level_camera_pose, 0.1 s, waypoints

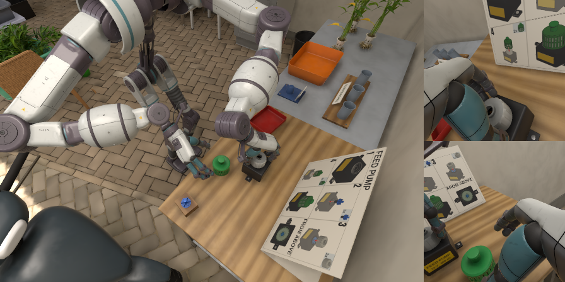R -40 731 416, 67 74 5, 8 0 -100, 108, tips 21 -6 153, 30 122 155, 6 122 154. L 163 724 410, -1 100 1, -97 0 -24, 68, tips 21 -14 153, 30 -102 155, 6 -102 155. Base. Camera 1674, -3 82 57, 100 3 0
R490683354567574505508500400108t500500500i500500500m500500500 L541681352499600501403500476068t500500500i500500500m500500500 B500500500

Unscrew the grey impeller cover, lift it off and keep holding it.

Rt500501500 L541681353499600500403499523067t500499500i500501500
